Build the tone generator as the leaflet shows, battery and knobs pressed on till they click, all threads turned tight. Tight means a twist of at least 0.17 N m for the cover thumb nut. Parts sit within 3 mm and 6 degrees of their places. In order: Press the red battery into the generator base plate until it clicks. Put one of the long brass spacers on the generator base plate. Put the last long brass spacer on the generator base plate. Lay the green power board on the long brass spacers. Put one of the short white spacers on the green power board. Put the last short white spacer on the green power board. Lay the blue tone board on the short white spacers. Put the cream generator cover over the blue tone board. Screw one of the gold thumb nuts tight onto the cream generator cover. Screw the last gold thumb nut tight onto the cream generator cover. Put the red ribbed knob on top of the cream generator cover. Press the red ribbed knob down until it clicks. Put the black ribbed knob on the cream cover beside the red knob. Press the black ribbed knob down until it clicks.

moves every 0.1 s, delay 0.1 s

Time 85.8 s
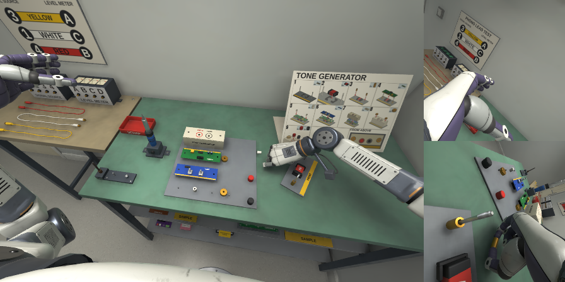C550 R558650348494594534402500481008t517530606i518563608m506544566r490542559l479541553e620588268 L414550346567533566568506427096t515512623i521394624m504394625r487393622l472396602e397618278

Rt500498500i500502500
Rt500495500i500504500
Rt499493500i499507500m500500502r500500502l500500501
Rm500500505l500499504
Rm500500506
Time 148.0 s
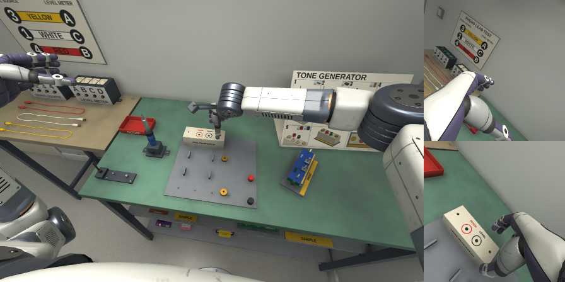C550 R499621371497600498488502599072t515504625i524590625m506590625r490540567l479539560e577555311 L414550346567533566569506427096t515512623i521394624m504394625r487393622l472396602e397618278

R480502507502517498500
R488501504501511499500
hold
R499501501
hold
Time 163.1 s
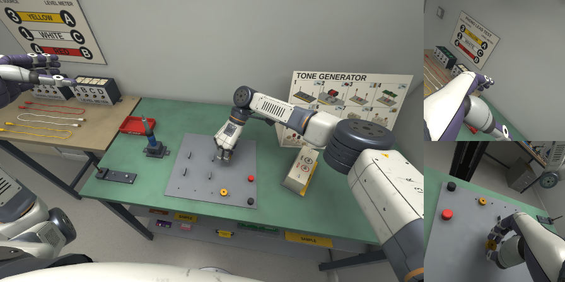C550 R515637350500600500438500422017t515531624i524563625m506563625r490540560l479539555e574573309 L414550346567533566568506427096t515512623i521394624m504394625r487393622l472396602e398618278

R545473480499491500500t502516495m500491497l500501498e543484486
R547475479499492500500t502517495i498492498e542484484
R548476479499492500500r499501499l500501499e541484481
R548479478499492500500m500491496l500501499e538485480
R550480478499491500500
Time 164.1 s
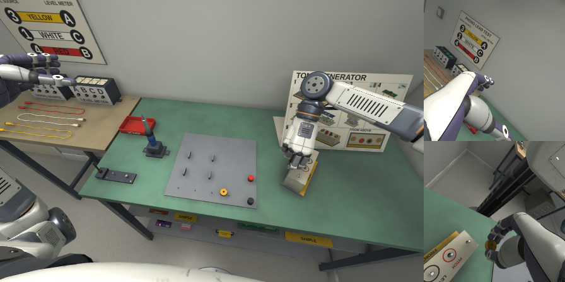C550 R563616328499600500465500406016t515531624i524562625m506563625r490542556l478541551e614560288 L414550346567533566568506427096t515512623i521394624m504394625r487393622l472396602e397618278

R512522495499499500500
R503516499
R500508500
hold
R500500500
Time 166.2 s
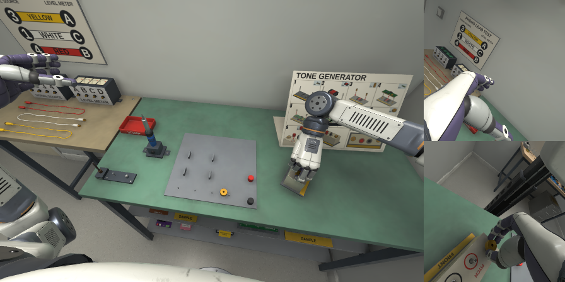C550 R570628325500600500467500406016t514531625i524562625m506563625r490543556l478541551e616565285 L414550346567533566568506427096t515512623i521394624m504394625r487393622l472396602e398618278

R500504500
R500503500
hold
hold
hold
R500501501e500511497
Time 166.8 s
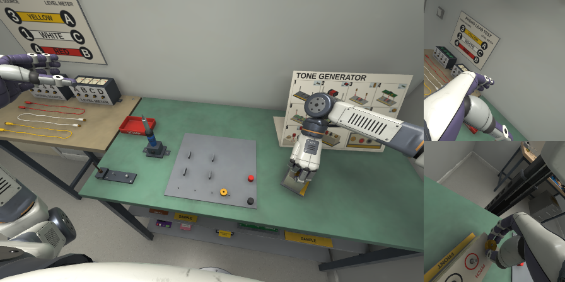C550 R570629325500600500467500406016t515531625i524562625m506563625r490543556l478541551e616565285 L414550346567533566568506427096t515512623i521394624m504394625r487393622l472396602e398618278

Re498522496
Re498524494
Re497522495
Re496522495
Re496519496
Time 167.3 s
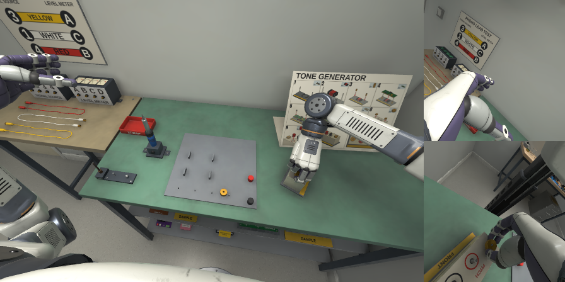C550 R570630326500600500467500406016t515531625i524562625m506563625r490543556l478541551e615574283 L414550346567533566568506427096t515512623i521394624m504394625r487393622l472396602e398618278

hold
hold
hold
R501501501500509500500t501519494m499489495e505496496
R501501501500521500500t502520493i498491497m499488494
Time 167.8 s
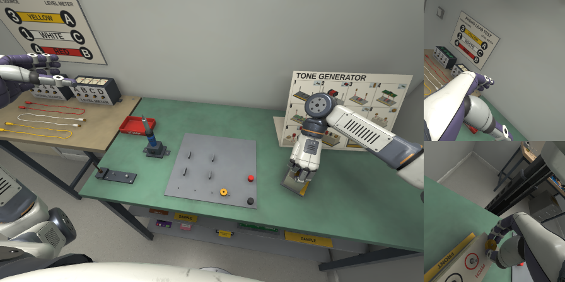C550 R570629326500600500467500406016t515531625i524562625m506563625r490543556l478541551e614579282 L414550346567533566568506427096t515512623i521394624m504394625r487393622l472396602e398618278

R500501500500538500500e518497479
R500501500501551500500
R500501501500557500500t502520493
R500501501500558500500
R500501501500558500500
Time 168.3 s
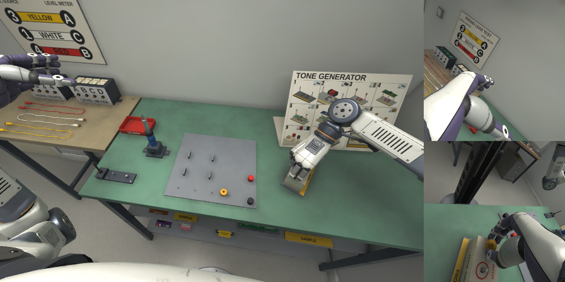C550 R570630325500600500415500448016t515532624i524563625m505562624r490543556l478541551e623578270 L414550346567533566568506427096t515512623i521394624m504394625r487393622l472396602e398618278

R500501501501557500500
R500501501501555501500
R500501501501552501500
R500501501501548500500
R500501501500544500500e507487482
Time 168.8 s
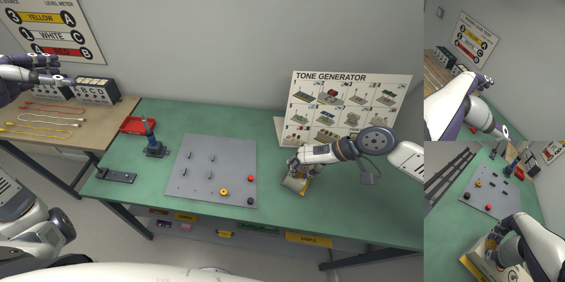C550 R570630326500600500410500543016t516531625i524563625m505562624r490543556l478541551e633574248 L414550346567533566568507427096t515512623i521394624m504394625r487393622l472396602e398618279

R500501501500541500500t500521493
R500501501500540500500
R500501502500540500500
R500501502500543500500
R501501502500549500500
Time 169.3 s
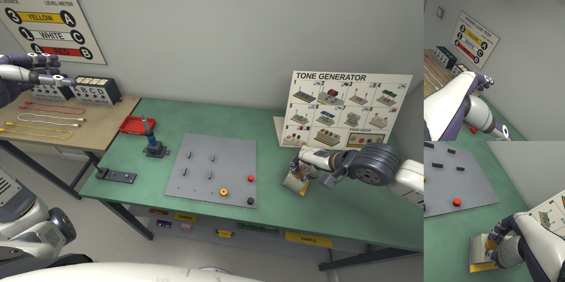C550 R570630325500600500463501593016t515531625i524562625m505562624r490543556l478541551e635572243 L414550346567533566568506427096t515512623i521394624m504394625r487393622l472396602e398618278

R501501502500555500500
R501501502500558500500
R501501502500555499500e471534543
R501500502500536499500
hold
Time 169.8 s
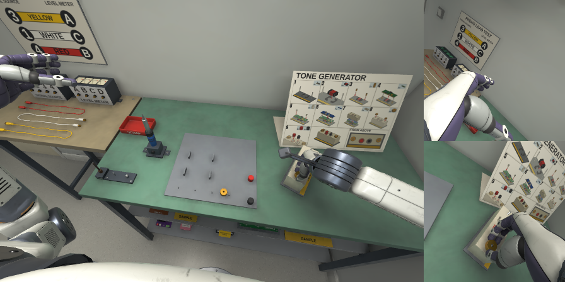C550 R570630325499600500552500585016t514531625i523561625m505562624r490543556l478541551e626587257 L414550346567533566569506427096t515512623i521394624m504394625r487393622l472396602e398618278

hold
hold
R502500501t502511497i499496499m500495498
R502499501t499500500i500499500m500499500
Rt500498500i500502500m500502500
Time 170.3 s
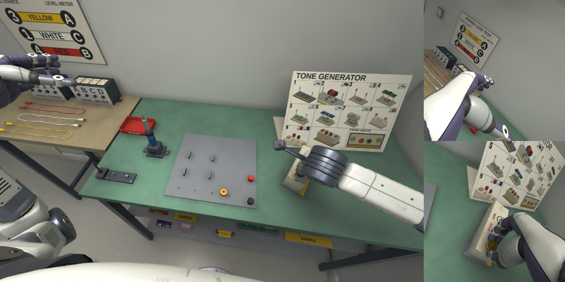C550 R569630326499600501563500578016t513530625i523561625m505562624r490543556l478541551e624589260 L414550346567533566568506427096t515512623i521394624m504394625r487393622l472396602e398618278

R501500500499499499500t500497500i500504500m500504500
R501500500499491499500t501493499i500509500m500509500r500499502l500499501
R500501500499480500500t502494499m500506501r500498504l501497503
R501501499500465500500t502497500m501504501r500499503l500498505
R500501498500453500500r500499506l500499503
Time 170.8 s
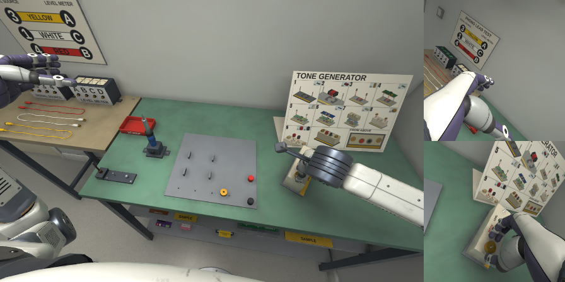C550 R570629326500600500552500586032t513522624i523569625m505569625r490542558l478540553e626586257 L414550346567533566568506427096t515512623i521394624m504394625r487393622l472396602e398618278

R501500498500448500500t501501500i500501501l500500502
R500500500500448501500r500499505l501500502
R500500501500453501500r500500502e511469486
R500499501500458501500r500500502l500500502e508469497
R501499500500461501500l500500502
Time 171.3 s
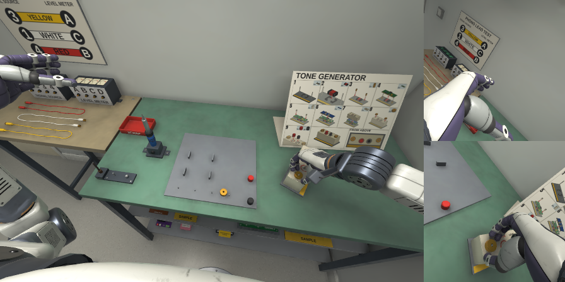C550 R569630325501600499469501595033t515522624i524571626m506570625r490540565l479539557e635572244 L414550346567533566568506427096t515512623i521394624m504394625r487393622l472396602e398618278

R501499500500462501500
R501500500500462501500e498496511
R500500501500459501500
R500500501500456500500
R499500500500452500500
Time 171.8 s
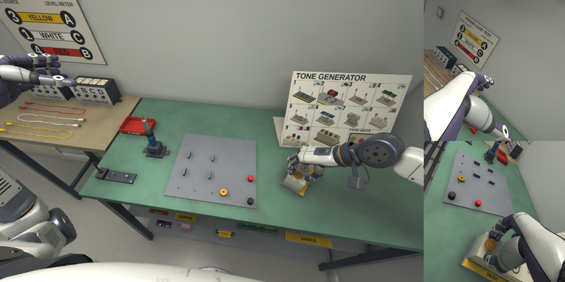C550 R570630325500600499415501553033t515522624i524571626m506570625r490540566l479539559e635567248 L414550346567533566568506427096t515512623i521394624m504394625r487393622l472396602e398618278

R499500500500448500500
R499500500500447501500
R499500500500446500500e479505544
R500500500500446500500
R500499500500446499500e476497542
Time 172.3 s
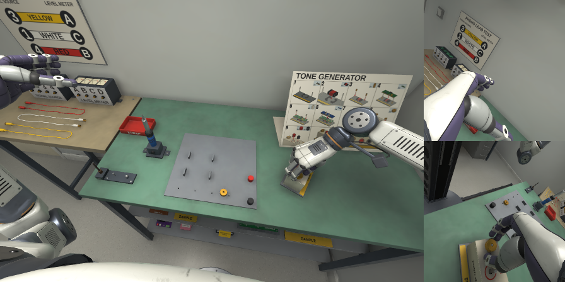C550 R570630325500600500406500466033t515522624i524571626m506570625r490540566l479539559e627572266 L414550346567533566569506427096t515512623i521394624m504394625r487393622l472396602e398618278

R500500500500446499500
R500500500500446499500e475495535
R500501500500450499500e479488529
R501500500500469499500
R501500500500488499500
